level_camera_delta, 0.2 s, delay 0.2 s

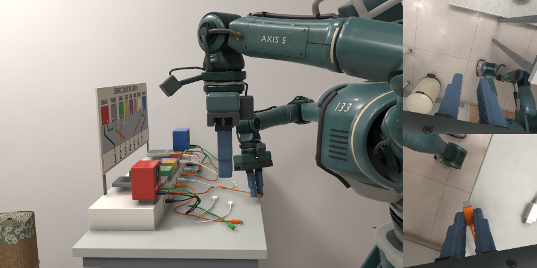R 157 364 1248, 9 98 -18, -89 0 -45, 12. L 34 150 663, 0 100 0, 9 0 100, 22. Base. Camera 392, 0 14 99, 100 3 0

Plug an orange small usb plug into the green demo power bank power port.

R478434504501541500488 L500500500 B500500500
